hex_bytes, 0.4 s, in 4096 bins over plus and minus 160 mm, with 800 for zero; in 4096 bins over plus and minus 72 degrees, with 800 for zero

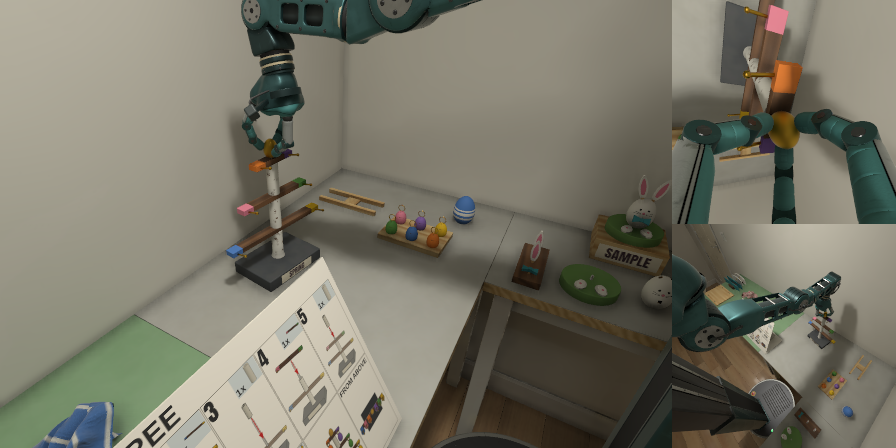R -128 309 805, -21 94 26, -58 -33 75, 23, tips 0 -20 151, 17 10 152, -17 10 152. Base. Camera 617, 1 53 85, 100 -1 0

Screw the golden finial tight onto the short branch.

80F7FB800804689CC4F1F8008008007F67F57EF800800800800800800
